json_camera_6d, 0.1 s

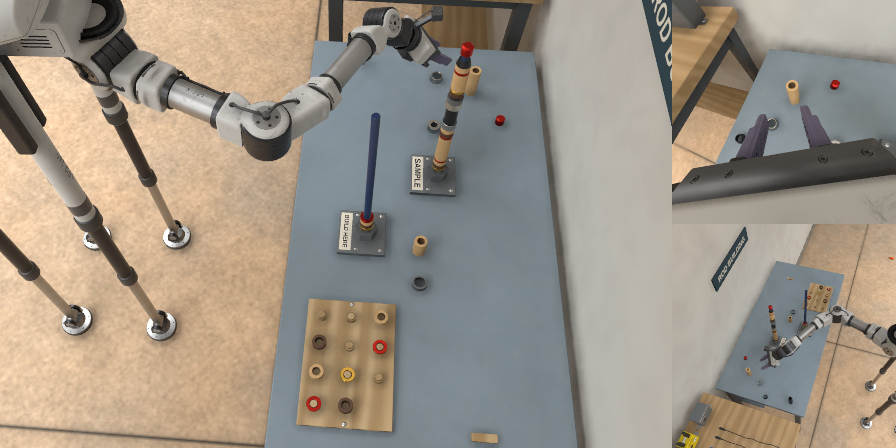R 246 -405 1498, 67 7 74, 41 80 -45, 45. Base. Camera 1267, 0 -49 -87
{"arm": {"position": [0.246, -0.405, 1.498], "rotation": [0.620, -0.602, -0.504, 0.409, 0.796, -0.446], "gripper": 0.045}, "base": [0.000, 0.000, 0.000]}

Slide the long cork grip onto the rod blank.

{"arm": {"position": [0.297, -0.412, 1.517], "rotation": [0.599, -0.632, -0.493, 0.456, 0.774, -0.439], "gripper": 0.045}, "base": [0.000, 0.000, 0.000]}
